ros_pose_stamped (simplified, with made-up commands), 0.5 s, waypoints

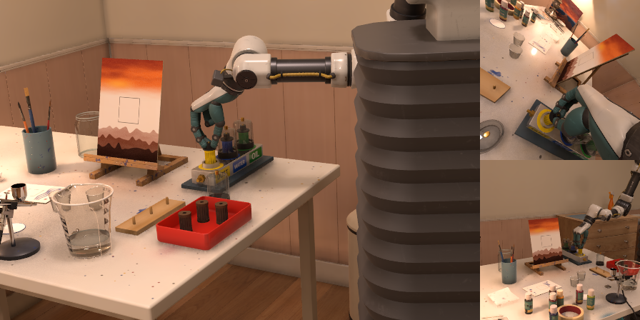R 453 -388 832, 1 -1 -100, 91 -42 1, 5, tips 14 37 124, 24 57 125, 6 57 124, -10 43 56, -22 42 51. Base. Camera 205 1306 1338, 10 -95 -31, -99 -9 -6
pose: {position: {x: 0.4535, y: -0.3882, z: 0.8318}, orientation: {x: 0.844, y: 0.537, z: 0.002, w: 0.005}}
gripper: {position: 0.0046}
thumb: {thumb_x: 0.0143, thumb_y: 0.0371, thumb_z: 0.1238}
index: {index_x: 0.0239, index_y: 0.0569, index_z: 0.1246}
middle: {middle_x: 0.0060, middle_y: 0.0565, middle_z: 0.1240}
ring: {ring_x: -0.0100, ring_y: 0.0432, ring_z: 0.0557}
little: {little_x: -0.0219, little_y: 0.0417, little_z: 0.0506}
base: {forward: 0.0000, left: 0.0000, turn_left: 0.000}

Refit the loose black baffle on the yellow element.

pose: {position: {x: 0.4548, y: -0.3883, z: 0.8364}, orientation: {x: 0.843, y: 0.539, z: 0.001, w: 0.000}}
gripper: {position: 0.0172}
thumb: {thumb_x: 0.0146, thumb_y: 0.0284, thumb_z: 0.1241}
index: {index_x: 0.0243, index_y: 0.0656, index_z: 0.1247}
middle: {middle_x: 0.0060, middle_y: 0.0650, middle_z: 0.1242}
ring: {ring_x: -0.0101, ring_y: 0.0429, ring_z: 0.0567}
little: {little_x: -0.0212, little_y: 0.0409, little_z: 0.0512}
